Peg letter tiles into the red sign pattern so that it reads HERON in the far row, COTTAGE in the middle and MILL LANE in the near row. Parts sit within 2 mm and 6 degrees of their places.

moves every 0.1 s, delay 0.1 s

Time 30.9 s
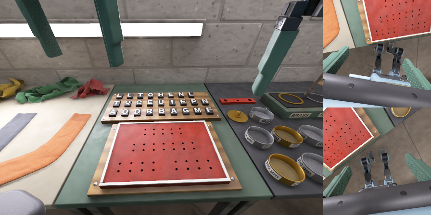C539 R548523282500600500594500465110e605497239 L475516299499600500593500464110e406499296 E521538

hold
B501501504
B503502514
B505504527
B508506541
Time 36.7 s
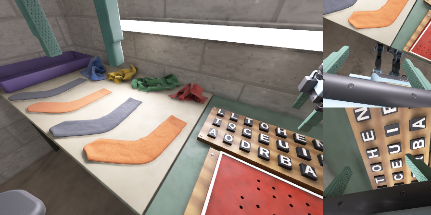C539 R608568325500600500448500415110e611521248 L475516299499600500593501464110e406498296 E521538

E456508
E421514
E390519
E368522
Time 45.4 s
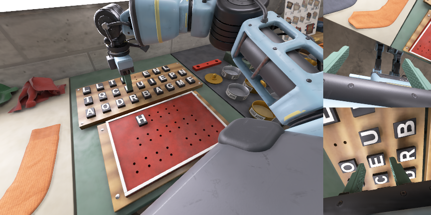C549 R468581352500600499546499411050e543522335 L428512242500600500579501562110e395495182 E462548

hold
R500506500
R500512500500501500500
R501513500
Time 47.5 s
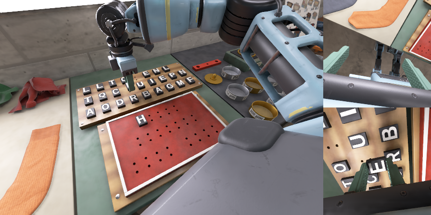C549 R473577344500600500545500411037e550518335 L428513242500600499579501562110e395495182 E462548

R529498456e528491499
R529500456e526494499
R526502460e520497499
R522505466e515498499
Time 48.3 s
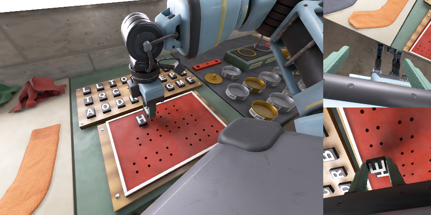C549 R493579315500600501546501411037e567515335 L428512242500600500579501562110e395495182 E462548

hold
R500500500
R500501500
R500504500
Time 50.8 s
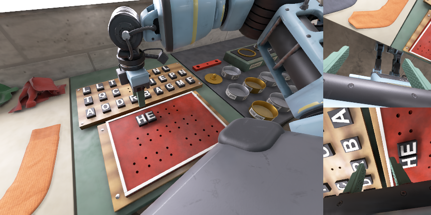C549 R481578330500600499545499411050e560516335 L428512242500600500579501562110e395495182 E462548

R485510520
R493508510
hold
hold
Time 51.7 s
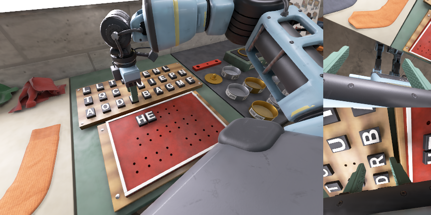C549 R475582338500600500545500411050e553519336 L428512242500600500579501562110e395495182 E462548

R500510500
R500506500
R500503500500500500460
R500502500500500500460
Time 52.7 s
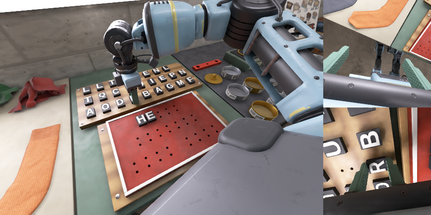C549 R476587338500600500545500411037e552522336 L428512242500600500579501562110e395495182 E462548

R501485499
R506481495
R513480489e514488498
R525483480e525487498
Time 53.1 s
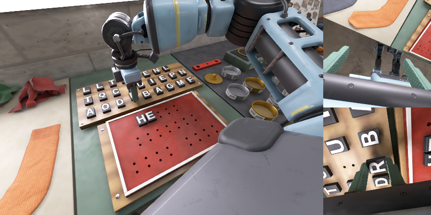C549 R477581337500600500545500411037e554519336 L428512242500600500579501562110e395495182 E462548

R535487472e534490498
R541494467e538495498
R541500467e536498497
R532507474
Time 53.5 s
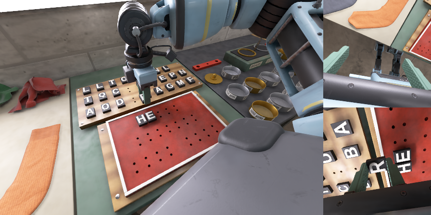C549 R488576328500600501545501411037e567515335 L428512242500600500579500562110e395495182 E462548

R521511482
R510508491
R503503497499500500500
R501500500
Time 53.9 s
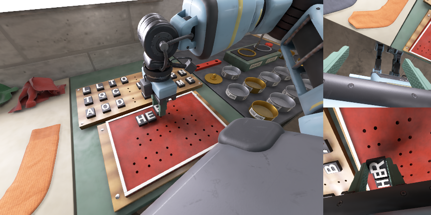C549 R500579318500600501545501411037e576516335 L428512242500600500579500562110e395495182 E462548

hold
R500500500
R500504500
R500507501
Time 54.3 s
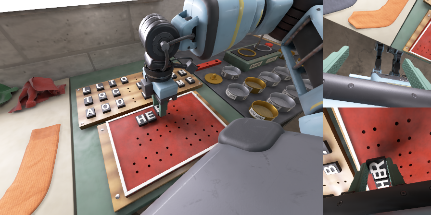C549 R501579318500600500545500411037e576517335 L428512242500600500579501562110e395495182 E462548

R500508501
R500508500
R500508500
R500507500
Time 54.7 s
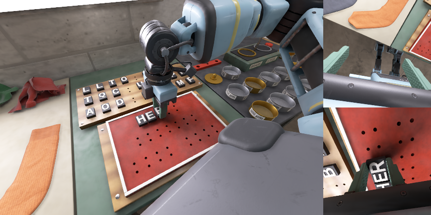C549 R501582318500600500545500411037e576518335 L428512242500600500579501562110e395495182 E462548

R500505500
hold
hold
R500500500500499500513
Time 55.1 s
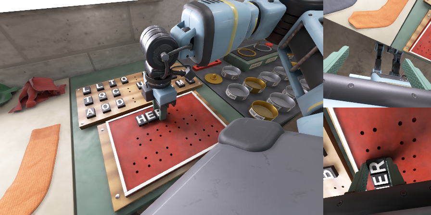C549 R501584319500600500545500411037e576519336 L428512242500600500579501562110e395495182 E462548

hold
R500499500500500500500
R500497500
R500491501
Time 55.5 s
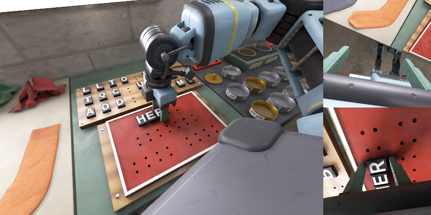C549 R501584318500600500546500411050e576519335 L428512242500600500579501562110e395495182 E462548

R500486501
R497486504
R492489509
R486494517e490494500
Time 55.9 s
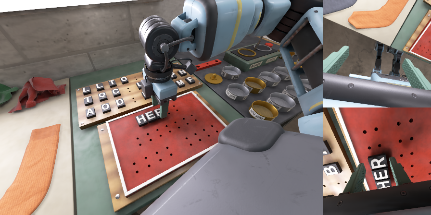C549 R500579319500600500546500411050e576517335 L428512242500600500579501562110e395495182 E462548

R481499524
R475500531
R471501536
R469500538
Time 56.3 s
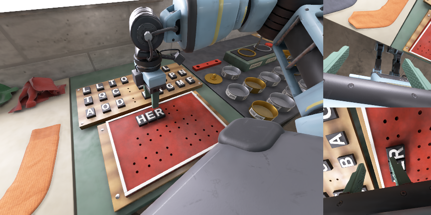C549 R492578329500600500546500411050e569517336 L428512242500600500579501562110e395495182 E462548

R470501538501500500500e469501500
R470500538
R469500539
R469500539
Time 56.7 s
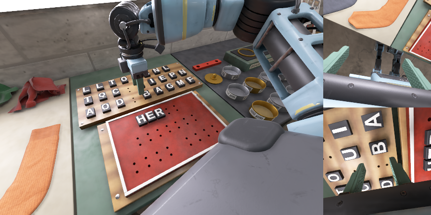C549 R481578343500600500546500411050e555518336 L428512242500600500579501562110e395495182 E462548

R470501538501500500500
R473503534
R477505529
R483506521
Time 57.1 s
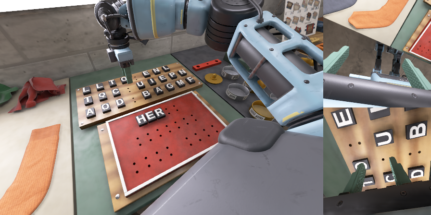C549 R466578360500600499546499411050e538522333 L428512242500600500579501562110e395495182 E462548

R489507514
R495505508
R498502503
hold
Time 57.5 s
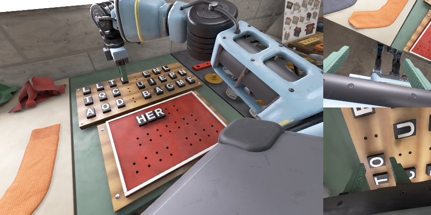C549 R461581367500600499546500411050e529526331 L428512242500600500579501562110e395495182 E462548

hold
R500506499
R499512499
R499514500
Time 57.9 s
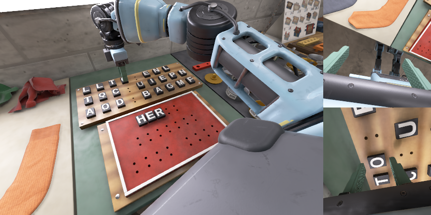C549 R460583367500600500546500411050e529527331 L428512242500600500579501562110e395495182 E462548

R500510500500501500500
R500506500
R500503500500500500460
R500502500500500500460
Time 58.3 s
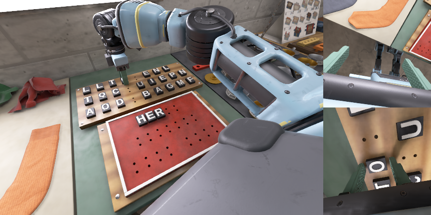C549 R460586367500600500545500411050e529529331 L428512242500600500579501562110e395495182 E462548

R500501500500500500460
R500501500500500500490
R500501500500500500490
R500501500500500500490
R500499500
R500492500
R501485499
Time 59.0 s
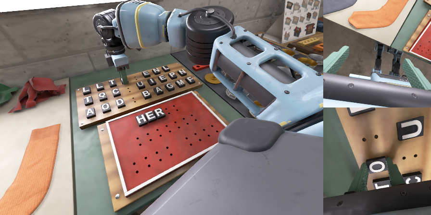C549 R460587367500600500545500411037e529529331 L428512242500600500579501562110e395495182 E462548

R504482496
R508483492
R516485485e525482506
R523487478e535482508
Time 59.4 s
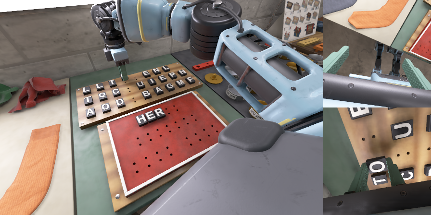C549 R462580365500600500545500411037e532525332 L428512242500600500579500562110e395495182 E462548

R530491471e542486509
R534494466e545488507
R536498464
R536499464499500500500
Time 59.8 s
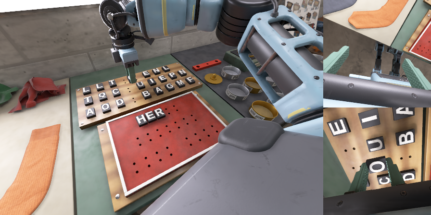C549 R474576354500600501545501411037e549518335 L428512242500600500579500562110e395495182 E462548

R536500464
R537499464
R537499464e537498497
R536500465499500500500e535498495
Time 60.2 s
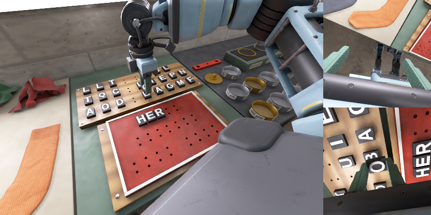C549 R490576339500600501545501411037e568517336 L428512242500600500579500562110e395495182 E462548

R532503469e530504496
R527506473e525514499
R520507481
R513508487
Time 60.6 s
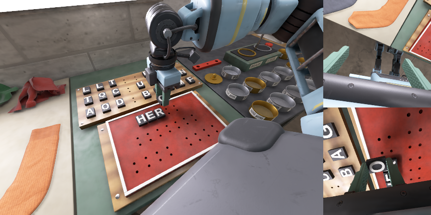C549 R503576327500600501545501411037e581519334 L428512242500600500579500562110e395495182 E462548

R506505494
hold
hold
R500500500
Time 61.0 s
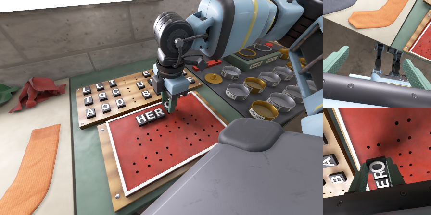C549 R508579322500600500545500411037e584521334 L428512242500600500579501562110e395495182 E462548

R500501500
R500504500
R500508500
R500509500
R500508500
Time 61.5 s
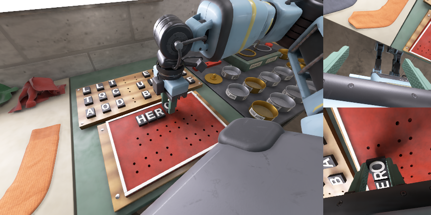C549 R508581322500600500545500411037e584522334 L428512242500600500579501562110e395495182 E462548

R500507500
R500507500
R500505500
hold
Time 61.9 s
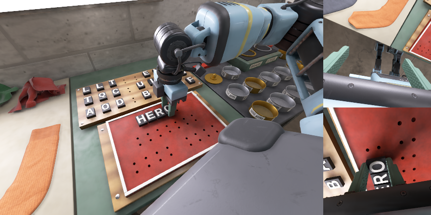C549 R508584322500600501545501411037e584523335 L428512242500600500579501562110e395495182 E462548

hold
R500501500499499500513
R500500500
R500499500500500500500
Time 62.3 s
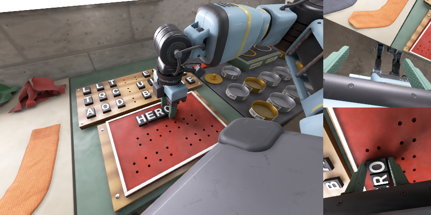C549 R508585322500600500546500411050e584524335 L428512242500600500579501562110e395495182 E462548

R500496500
R500491500
R500486501
R499486505
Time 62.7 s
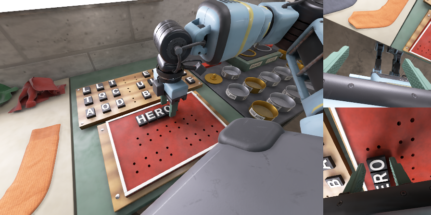C549 R508582322500600500546500411050e584523335 L428512242500600500579501562110e395495182 E462548

R498489512
R496494521
R494498531
R493500540e492501502
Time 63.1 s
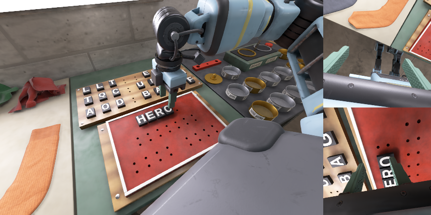C549 R506578329500600500546500411050e584522335 L428512242500600500579501562110e395495182 E462548

R492501546e490498502
R491501549
R491500549
R491500549
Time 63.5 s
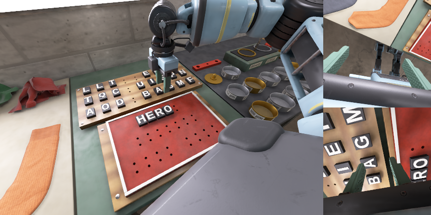C549 R502578348500600499546499411050e580522336 L428512242500600500579501562110e395495182 E462548

R491500549
R491501549501500499500
R491501548
R492502543
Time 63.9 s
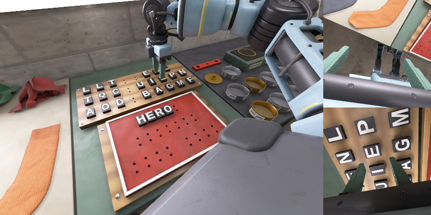C549 R498578369501600499546499411050e570524337 L428512242500600500579501562110e395495182 E462548

R494505537
R495507527
R496508518
R498505509
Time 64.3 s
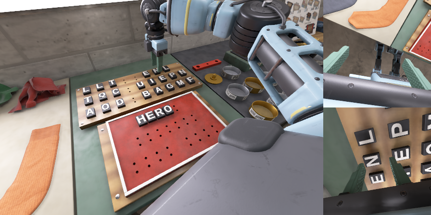C549 R496580383500600499546499411050e559527338 L428512242500600500579501562110e395495182 E462548

hold
hold
R500500500
R500501500
R499506501
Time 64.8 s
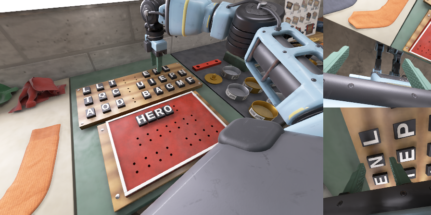C549 R495581385500600500546500411050e557528338 L428512242500600500579501562110e395495182 E462548

R499512501500501500500
R499513501e499501500
R500511500e500501500
R500505500
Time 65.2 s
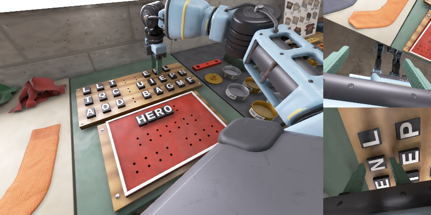C549 R495585385500600500545500411050e556529338 L428512242500600500579501562110e395495182 E462548

R500503500500500500460
R500502500500500500460
R500502499500500500460
R500501499500500500490
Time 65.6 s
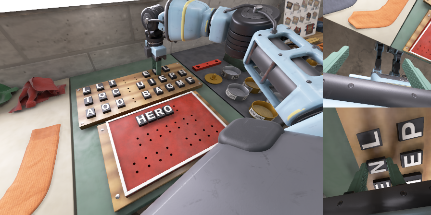C549 R495587385500600500545500411038e556529338 L428512242500600500579501562110e395495182 E462548

R500501500500500500490
R500501500500500500490
R500499500
R500492500
R500485499
R501482495
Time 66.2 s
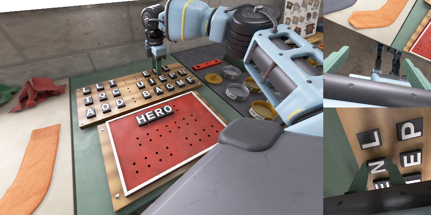C549 R495586385500600500545500411037e557529338 L428512242500600500579501562110e395495182 E462548

R503484489
R506486480
R509488471
R512490462
